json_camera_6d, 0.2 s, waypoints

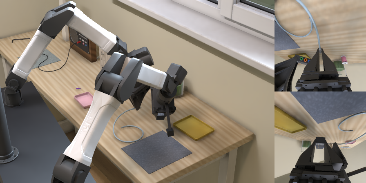R 86 88 1691, -10 26 96, -99 2 -11, 29. L -3 60 1758, 39 73 55, -45 -38 81, 8. Camera 1008, -1 -86 -51
{"right": {"position": [0.086, 0.088, 1.691], "rotation": [0.046, 0.965, -0.260, -0.994, 0.018, -0.111], "gripper": 0.029}, "left": {"position": [-0.003, 0.060, 1.758], "rotation": [-0.805, 0.565, -0.182, -0.447, -0.376, 0.812], "gripper": 0.008}}

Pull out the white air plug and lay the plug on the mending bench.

{"right": {"position": [0.102, 0.095, 1.687], "rotation": [-0.094, 0.946, -0.310, -0.995, -0.083, 0.050], "gripper": 0.019}, "left": {"position": [0.007, 0.065, 1.784], "rotation": [-0.848, 0.502, -0.169, -0.417, -0.437, 0.797], "gripper": 0.000}}
